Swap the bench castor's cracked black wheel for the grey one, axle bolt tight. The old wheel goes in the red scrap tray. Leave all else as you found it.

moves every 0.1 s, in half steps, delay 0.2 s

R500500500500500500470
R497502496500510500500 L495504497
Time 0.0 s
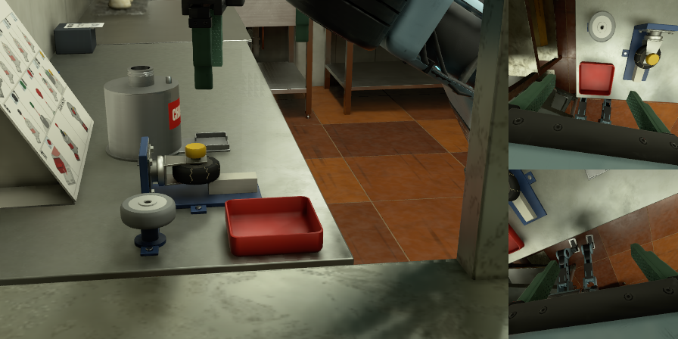C521 R522555559501600500506500600110e555522624 L486550471499600501506499600110e521514404

R492504491500524500500 L489512491500498500500
R483506481500548500500 L478528483500494500500
R475510472500574500500e485478478 L464542475500492500500
R469514466500594500500e483472472 L452552466500490500500
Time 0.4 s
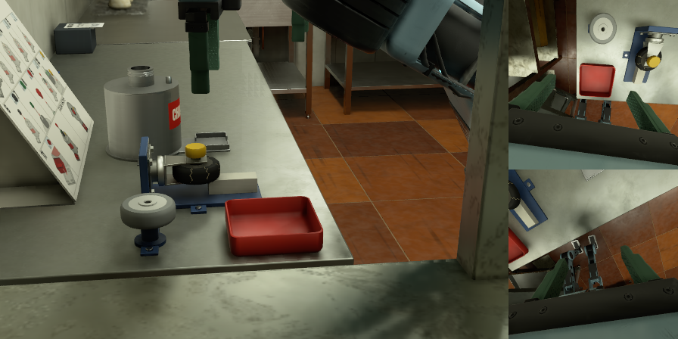C521 R520555558501600500519500598080e555521624 L485552470499600501504499600110e521515404

R466516462499604502500e481472469 L446558461498488499500
R464516462499608502500e478474465 L448560462498486499500
R464516462497608501500e479474463 L452556466500488500500
R464516462498606499500e480472461 L462542474500492500500
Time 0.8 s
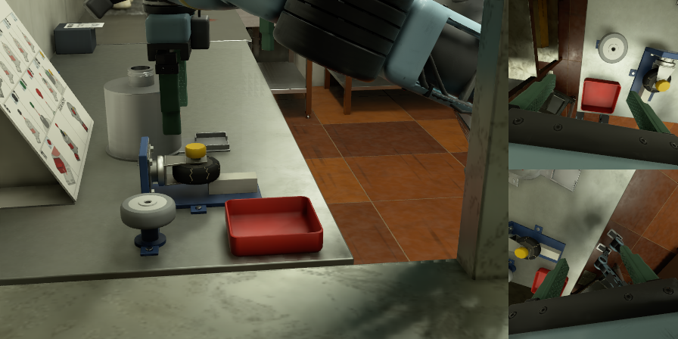C521 R514558550500600500578500563080e551516618 L474563463500600500496500600110e519521401

R465514464500606500500e473484462 L473528483500494500500
R466514462499606502500e471492463 L485516489
R466516462499606502500e474488460
R466516462500606500500e476486457
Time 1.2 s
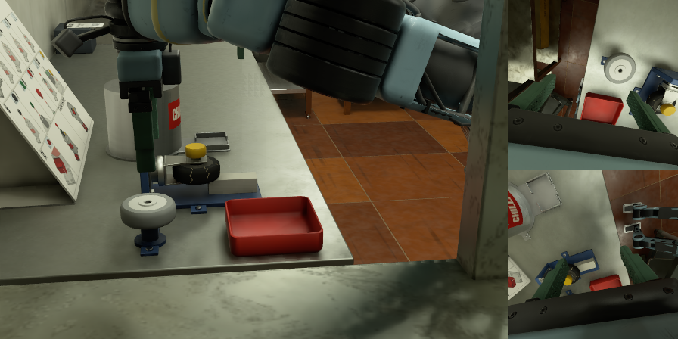C521 R506562542501600500599499489080e546511609 L467572458500600500490500600110e517526400

R466516462500606500500e472496459
R464516462499606502500e475494458
R463516463499606502500e483482453
R466514462499606502500e480490454
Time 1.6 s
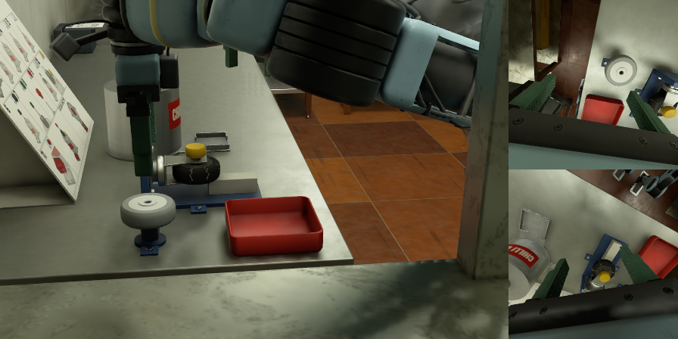C521 R498565534500600500562500422080e540509600 L467572457500600500490500600110e517526400

R466514462500606500500e476500457
R466516462498606499500
R464516462497606501500e477504455
R466516462499606502500e476506452
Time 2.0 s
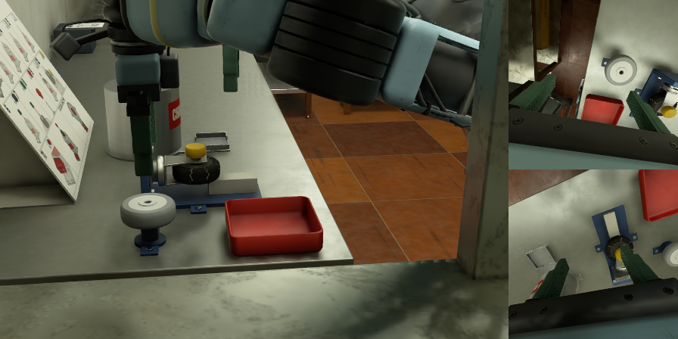C521 R491568526500600500489500401080e535508590 L467572457500600500490500600110e517526400

R466516462500608500500e476510452
R464514462500608500500e478510453
R466516462499602502500
R472514468499588502500
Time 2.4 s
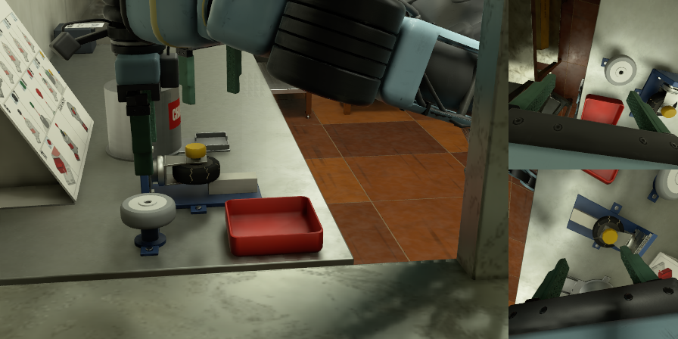C521 R483572518500600500421500438080e530508580 L467572457500600500490500600110e517526400

R481510478499566502500
R489504487498540499500
R494502494500518500500
hold
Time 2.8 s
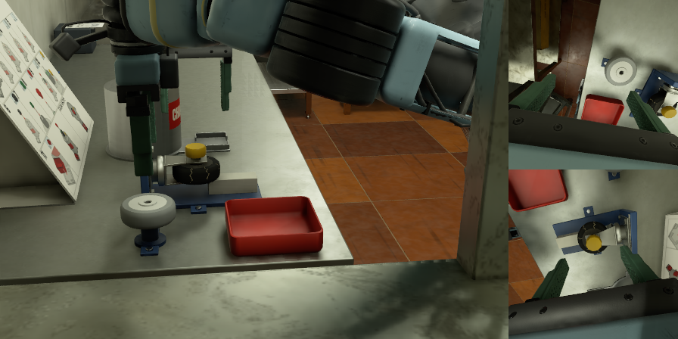C521 R478574512500600500400500492080e527509571 L467572457500600500490500600110e517526400

R500500500
hold
R502502501500500500470
R502508501498506499500
R501518503498512499500
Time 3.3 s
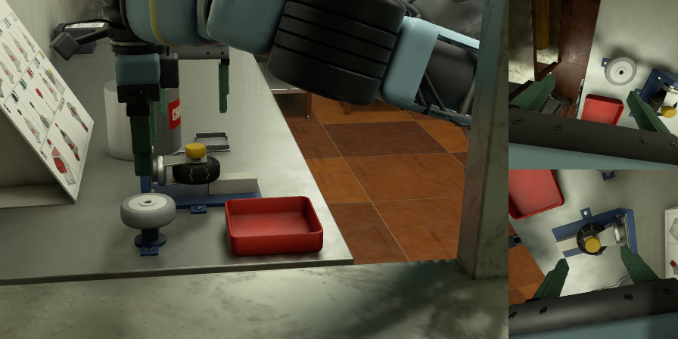C521 R477574512500600500400500496080e527509569 L467572457500600500490500600110e517526400

R500534504500522500500
R502544505500528500500
R503548504500526500500
R501548503500520500500
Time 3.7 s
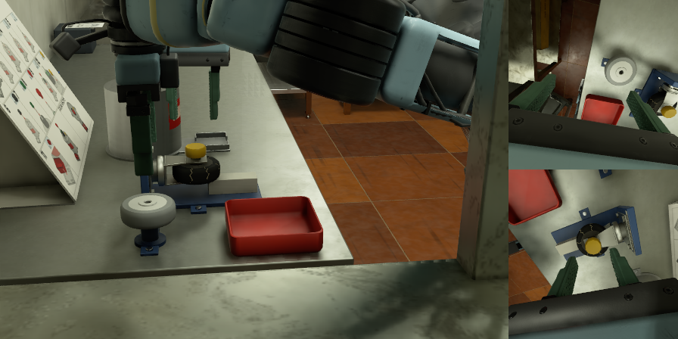C521 R478577512500600500400500502050e526510570 L467572457500600500490500600110e517526400

R502546501500512500500
R502540501500506500500
R500528500
R500516500
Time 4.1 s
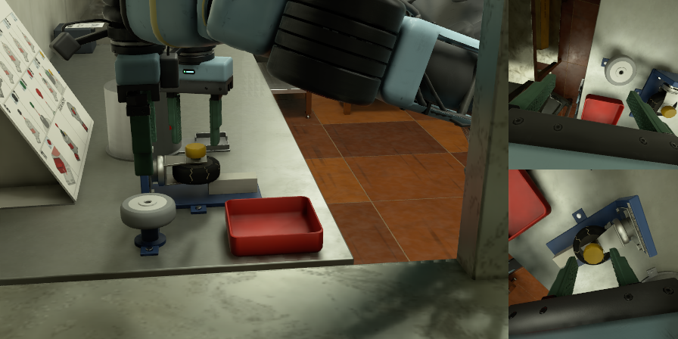C521 R478589513500600500402500521050e525513570 L467572457500600500490500600110e517526400

R500506500
hold
R500500500
R500500500500500500460
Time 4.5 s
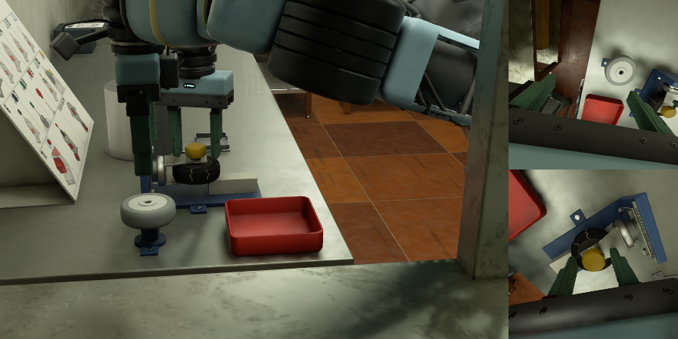C521 R478593513500600500402500521050e524514570 L467572457500600500490500600110e517526400

R500500500500500500460
R500500500500500500460
R503500499500500500490
R503500499500484500490
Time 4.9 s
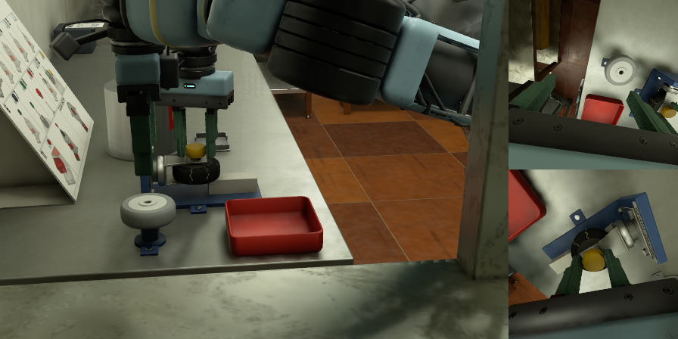C521 R478593513500600500402500521032e524514570 L467572457500600500490500600110e517526400

R503500499500444500490
R503500499500408500500
R503500499500392500500
R503500499502390501500e492522514
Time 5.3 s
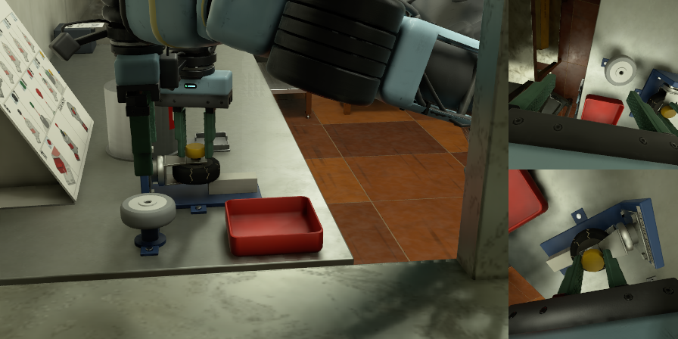C521 R478593513500600500400500505031e523515571 L467572457500600500490500600110e517526400

R504498497502390501500
R504498497500390500500
R505498498501390498500
R505498498501390498500e493518508
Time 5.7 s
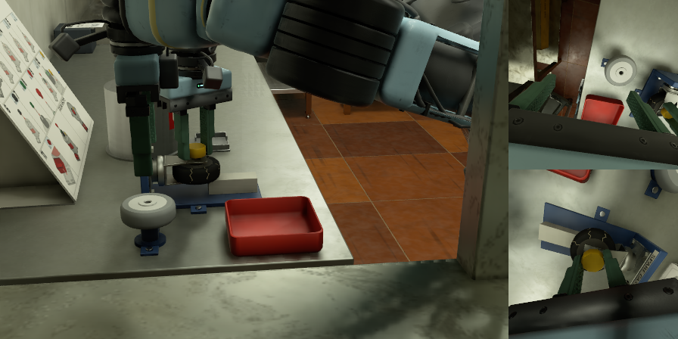C521 R477593513499600500426500433031e521520574 L467572457500600500490500600110e517526400

R505498498501392498500
R504498500503392499500
R506498501503392499500
R506498501503390499500
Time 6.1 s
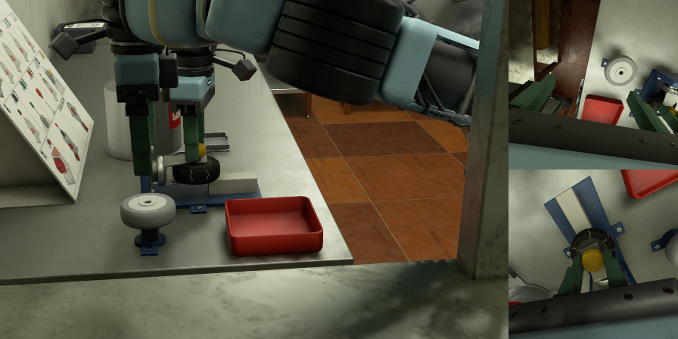C521 R477593513499600500487499401031e520525576 L466572457500600500490500600110e517526400

R506498501503390499500e497514505
R506498501504392500500
R505498503503392502500
R505498503503390502500
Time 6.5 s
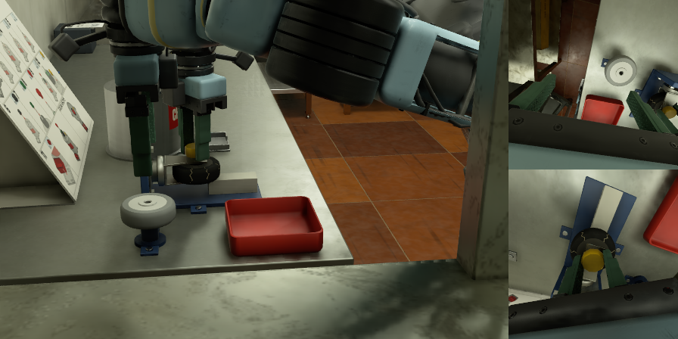C521 R477593512500600499569499427031e518529578 L466572457500600500490500600110e517526400

R503498502503390502500
R503498502503392502500e497510501
R503498502502392501500
R503498502502392501500
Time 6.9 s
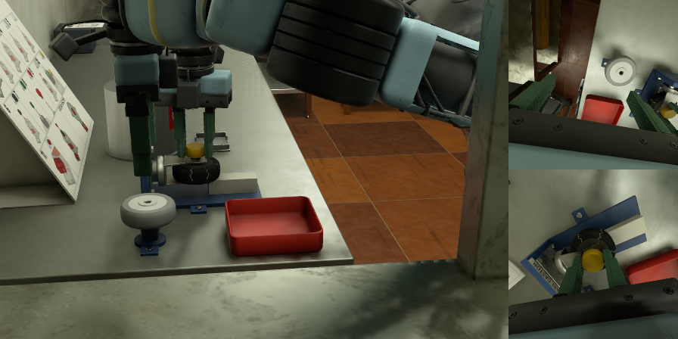C521 R478593512500600499599500488031e517533578 L466572457500600500490500600110e517526400

R503498502502390501500e499506502
R502498501500390500500
R502498501500390500500
R502498501500392500500
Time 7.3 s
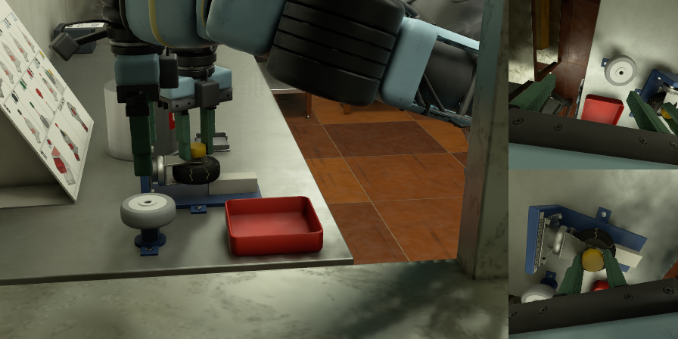C521 R478593512500600500572500570031e517535578 L467572457500600500490500600110e517526400

R502498501500394500500
R502498501502394501500
R500498500502392501500e500502500
R500498500500408500500
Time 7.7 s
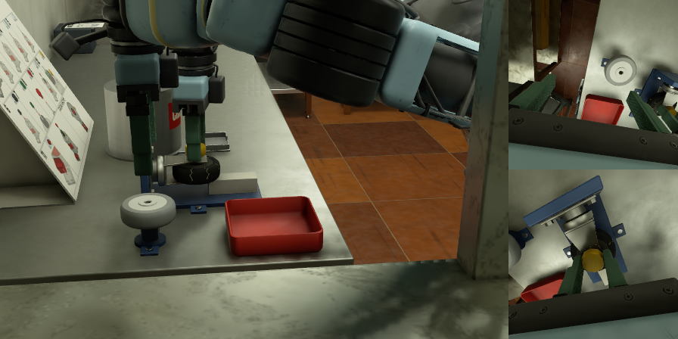C521 R478593513500600500500500600031e516539579 L467572457500600500490500600110e517527400

R501498498502450501500
R501498498502484501500
hold
hold
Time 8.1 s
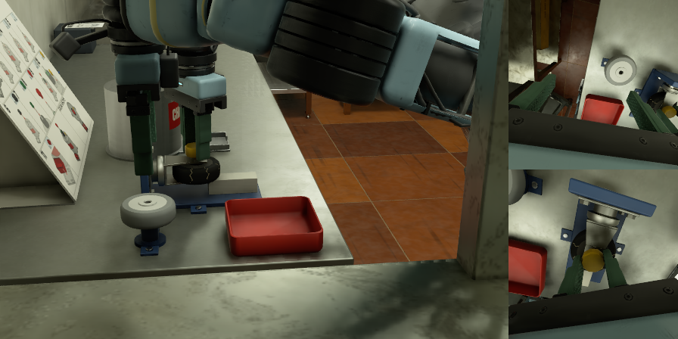C521 R478593513500600500443500582031e516540579 L467572457500600500490500600110e517526400

R501498498500500500510
hold
hold
hold
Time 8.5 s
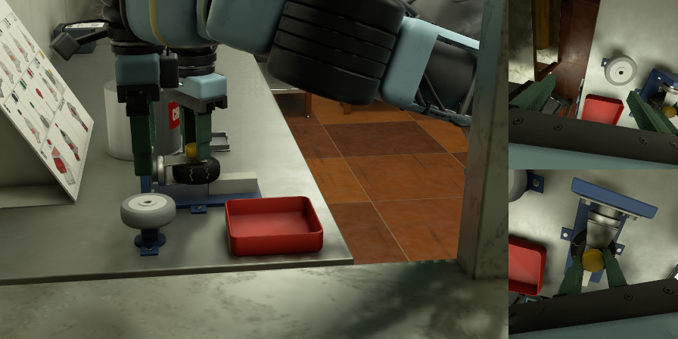C521 R478593513500600499441501581037e516540579 L467572457500600500490500600110e517526400

R499500502500518500500
R500500500500562500500
R500500500500598500500
R500502500500610500500
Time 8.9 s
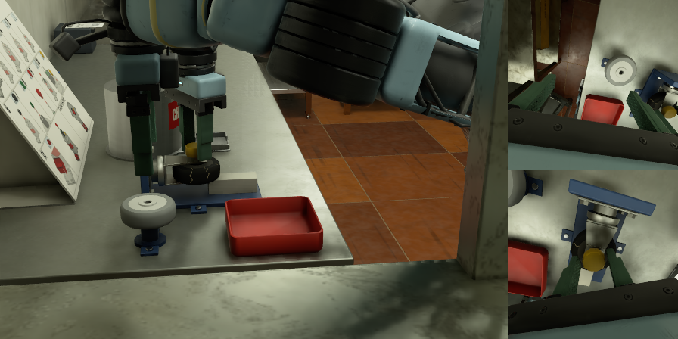C521 R478592513500600500451500587041e516540579 L467572457500600500490500600110e517526400

R500500500500612500500e504484500
R500500500498614499500
R500498500498614499500
R499502502498614499500
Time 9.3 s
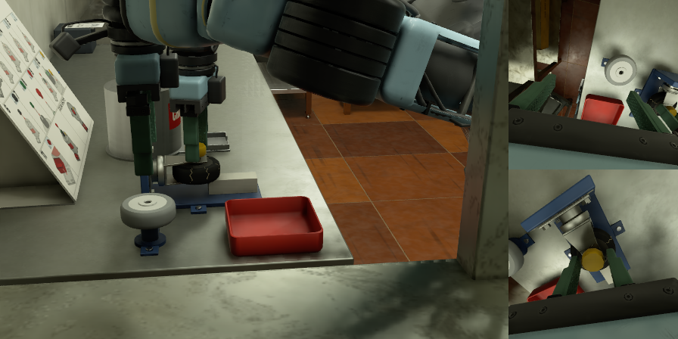C521 R478592513500600500529500596041e516538579 L467572457500600500490500600110e517526400

R499500502500614500500e503482495
R500500500500612500500
R501498498500612500500
R500498500499614502500
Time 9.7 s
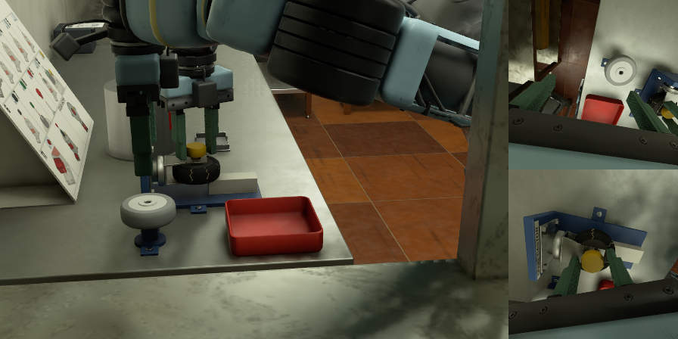C521 R478593513500600500591500542041e517535579 L467572457500600500490500600110e517526400

R500502500497614501500e504482497
R500500500498614499500
R498498499498612499500
R500502500500612500500
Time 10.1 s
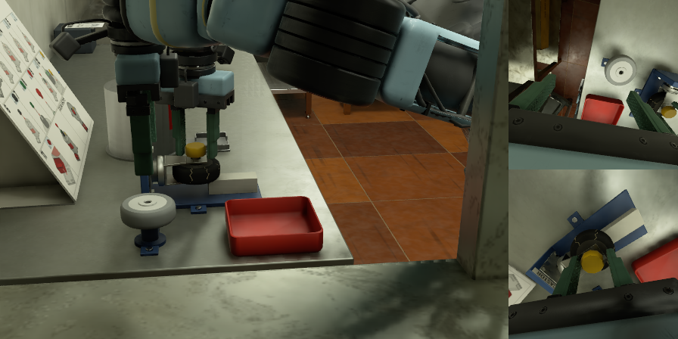C521 R478592513500600500592500461041e518532578 L467572457500600500490500600110e517526400

R500500500500614500500e506476490
R500500500500614500500
R499500502500614500500
R499500502498614499500
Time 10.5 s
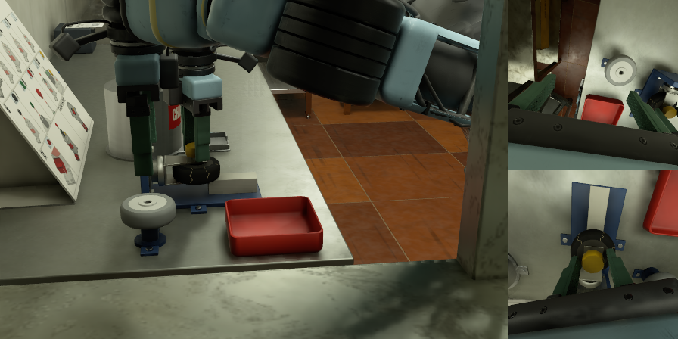C521 R478593513500600500532500405041e519527577 L467572457500600500490500600110e517526400

R500500500498614499500
R500500500500612500500e510472487
R500500500500612500500
R500498500500612500500
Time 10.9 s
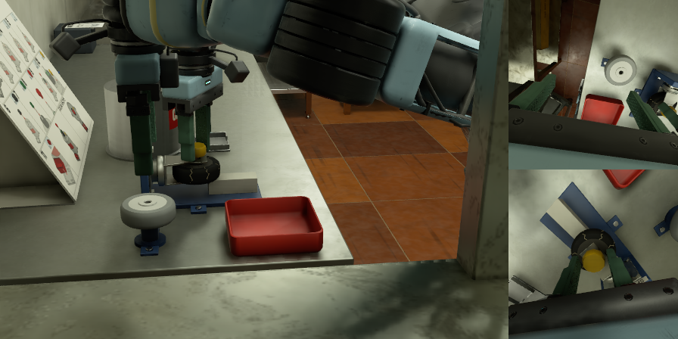C521 R478593513501600500451500413041e520524575 L467572457500600500490500600110e517526400

R500500500500596500500
R500500500500554500500
hold
hold
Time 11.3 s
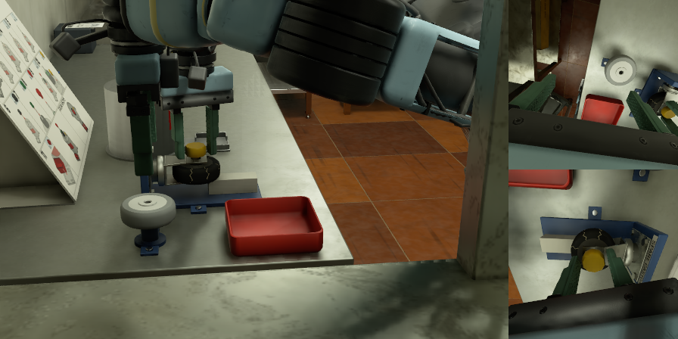C521 R478593513500600500405500468041e522518572 L467572457500600500490500600110e517526400

R500500500500500500460
hold
hold
hold
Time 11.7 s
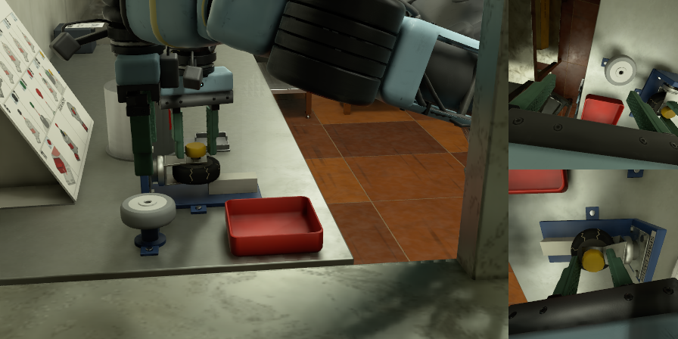C521 R478592513500600500405500470040e522518572 L467572457500600500490500600110e517526400

R502500501500482500500
R502500501500438500500
R502500501500402500500
R502500501500388500500
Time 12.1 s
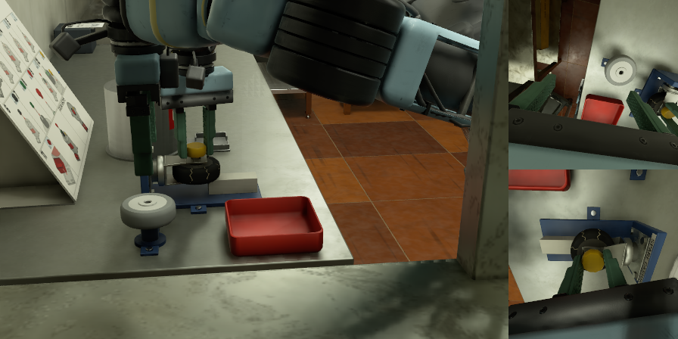C521 R478592513500600500408500461031e522518572 L467572457500600500490500600110e517526400

R502500501502388501500e494518510
R502500501502386501500
R502500501502384501500
R502500501501386498500
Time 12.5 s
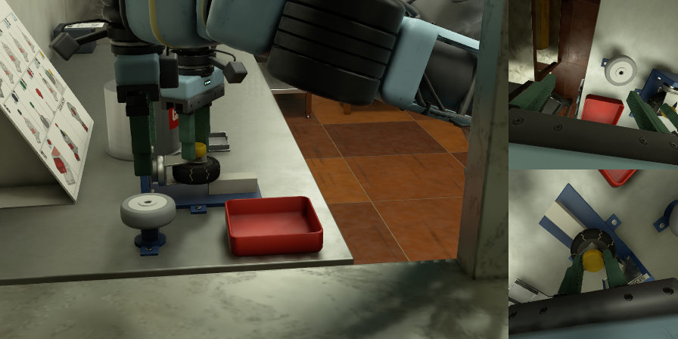C521 R478592513500600500465500406031e520523575 L467572457500600500490500600110e517526400

R502500501503386499500
R502500501502386501500e494518503
R502500501502386501500
R502500501502386501500
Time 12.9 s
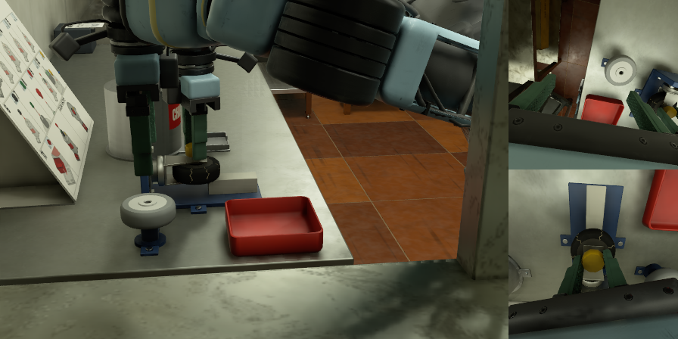C521 R478592513500600499547499412031e519528577 L467572457500600500490500600110e517526400

R502500501503386502500e497510501
R502500501503386502500
R502500501503386502500
R502500501501386503500
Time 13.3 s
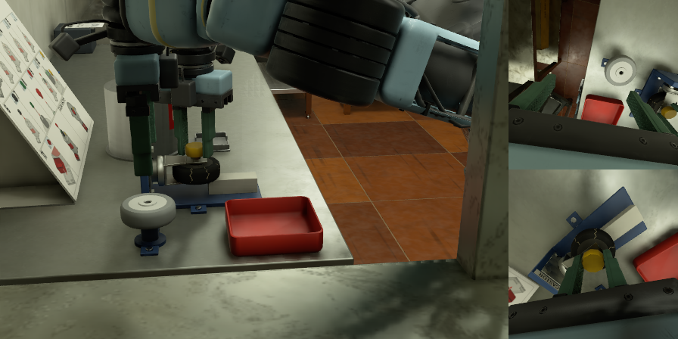C521 R478592513501600499597499476031e518532578 L467572457500600500490500600110e517526400

R502500501501388503500
R500500500501386503500
R500500500499386502500e497508501
R500500500500386500500
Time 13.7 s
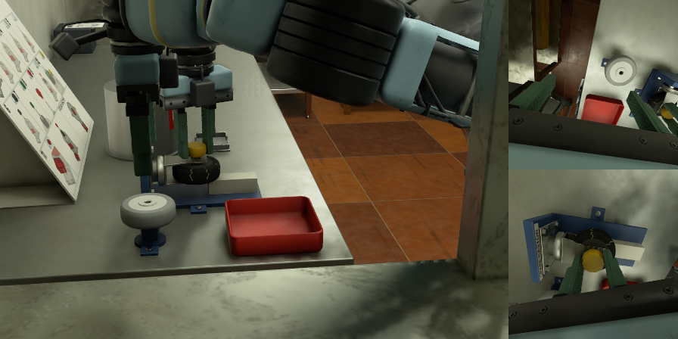C521 R478592513500600500583499556031e517535578 L467572457500600500490500600110e517526400

R500500500499386502500
R500500500500386500500
R500500500500386500500
R500500500500388500500
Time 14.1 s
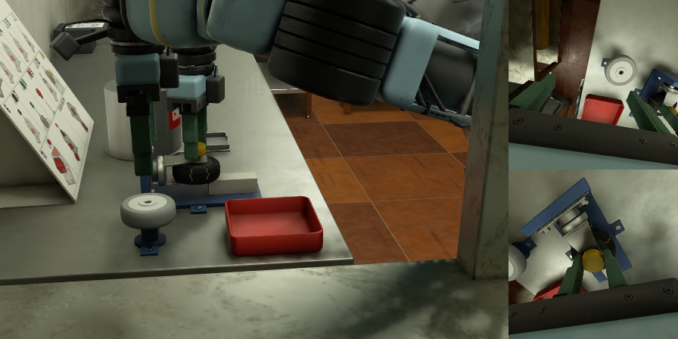C521 R478592513500600500514500599031e516538579 L467572457500600500490500600110e517526400

R500500500502404501500e499502502
R500500500500446500500
hold
hold
